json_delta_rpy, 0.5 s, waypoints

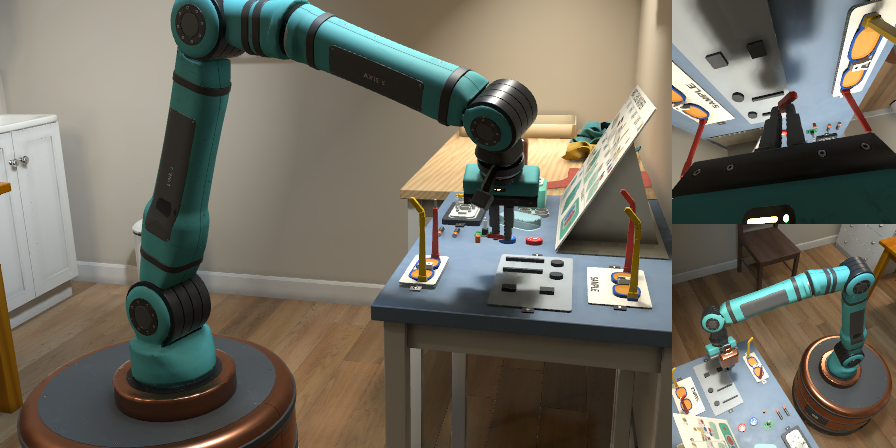R 726 202 86, -18 40 -90, -91 -41 0, 8. Camera 1307 -836 432, -65 71 -27, 74 67 -3

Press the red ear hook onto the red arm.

{"arm": {"position": {"x": -68.7, "y": 45.0, "z": 48.5}, "rotation": {"roll": -33.5, "pitch": -14.4, "yaw": 4.2}, "grip": 0.00}}
